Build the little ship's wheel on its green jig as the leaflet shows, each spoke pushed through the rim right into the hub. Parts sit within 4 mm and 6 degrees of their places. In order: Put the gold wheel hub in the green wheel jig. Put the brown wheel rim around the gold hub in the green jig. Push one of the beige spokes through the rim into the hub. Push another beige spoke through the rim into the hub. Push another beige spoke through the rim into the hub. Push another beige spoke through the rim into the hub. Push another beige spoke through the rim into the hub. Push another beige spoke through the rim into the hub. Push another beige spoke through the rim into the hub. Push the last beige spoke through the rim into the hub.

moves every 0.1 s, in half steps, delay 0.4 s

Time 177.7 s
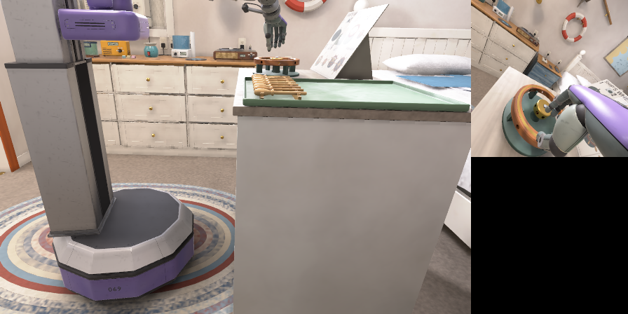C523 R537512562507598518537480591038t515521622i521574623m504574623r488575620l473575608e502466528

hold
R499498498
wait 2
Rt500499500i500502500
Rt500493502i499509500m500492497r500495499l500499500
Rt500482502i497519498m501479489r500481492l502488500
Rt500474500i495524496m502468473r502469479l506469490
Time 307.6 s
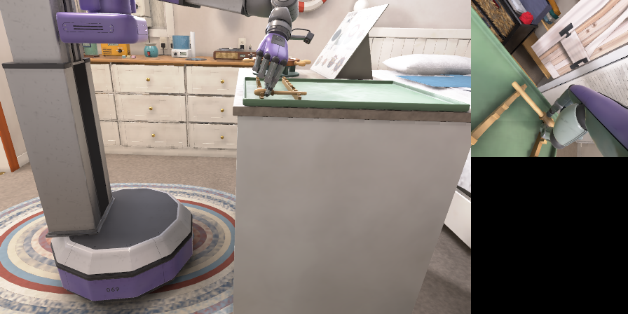C523 R521534435472596501496500400000t515535622i516564622m506536587r491532579l482532570e510480474

R498488501t501510496m500498496r500499496l502499496
R498470501t501511496i501488497m500498496r500499496l502499496
R498444505500498500500m500498496r500499496l501500496
R497422517501496502500m501499496r500499496l501499496
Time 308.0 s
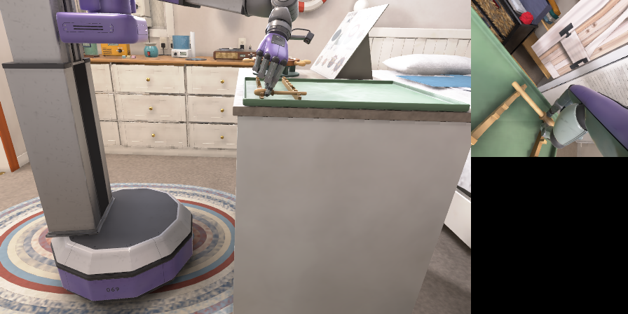C523 R521534435472596501496500400000t515537621i516563622m506535584r491531577l482532568e510480474

R494424541503492501500t502512496i502488497m501499496r500499496l501499496
R490448570507488501500m500499496r500499496
R489472598512482501500i502487497m500499496r500499496l500500498
R487488616512478501500m500499496r500499496
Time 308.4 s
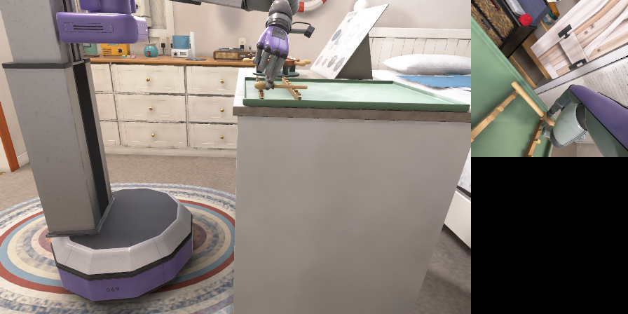C523 R521527436472596501497500400000t515538621i516563622m506533580r491530573l484531563e509472475

R485498626513474503500
R485500631513474504500m500500497r500500496l500501499
R486500632515474504500
R486500632515474504500
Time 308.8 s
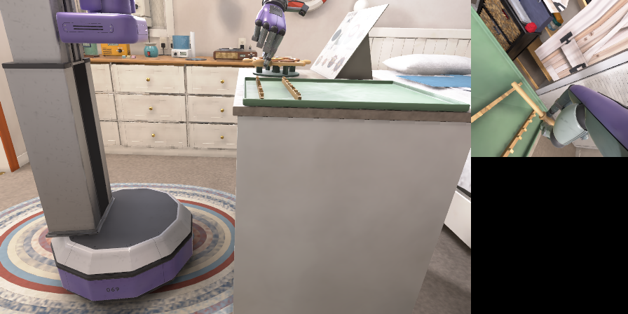C523 R519517452472596503507505400000t515538621i516563622m507532575r492529569l484530559e504464490

R485502631515474504500m500501498r500500497
R485502631514474506500
R487500630514476506500
R488500632514474506500
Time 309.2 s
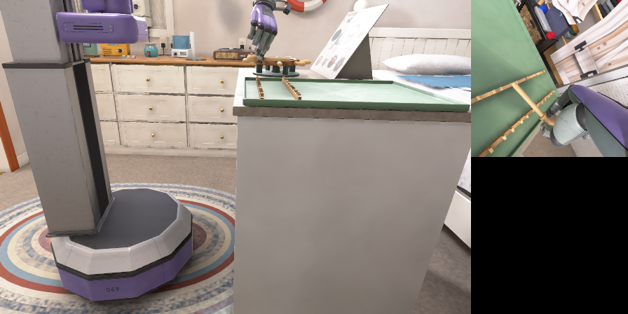C523 R516517478469595505525514404000t515538621i516563622m507532571r492529566l483531557e496463510

R487500630514474506500
R487500630513474507500
R486500628513476509500
R487502625513476509500
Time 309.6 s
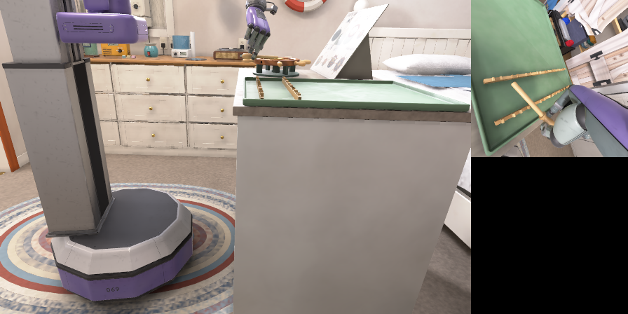C523 R513517505464593507541523412000t515538621i516563622m507533570r492528565l483531557e491461528

R489514606511478508500
R493532584509484504500
R495544552506490504500
R498542523
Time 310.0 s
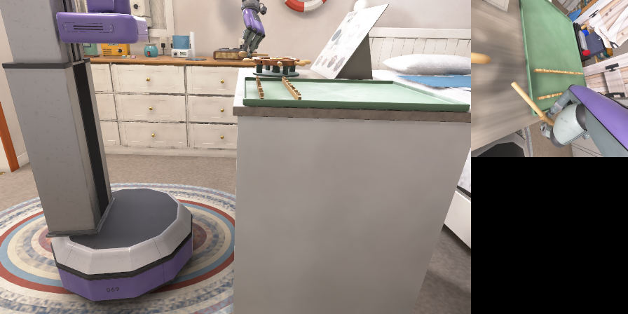C523 R510517531458590507555532423000t515538621i516563622m507533570r492528565l483531557e488461546

R499530507
hold
hold
hold
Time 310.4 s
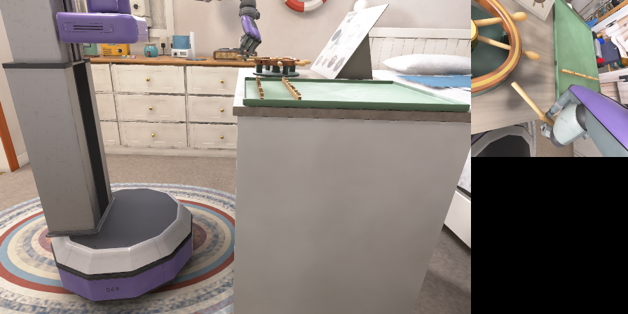C523 R508524546454589506562537430000t515538621i516563622m507533570r492528565l483531557e487466555

hold
hold
R500500496
hold
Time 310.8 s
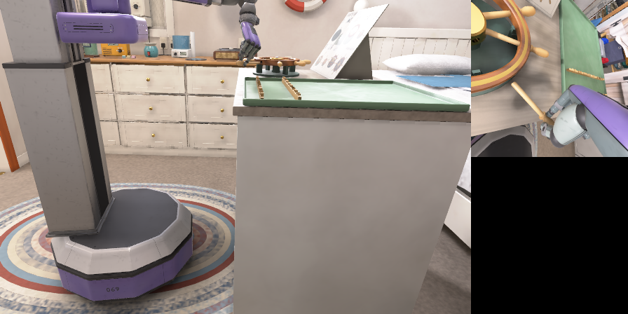C523 R508526547454589507562537430000t515538621i516563622m507533570r492528565l483531557e487468555

hold
hold
Rl501500503
hold
hold
Rl501500503
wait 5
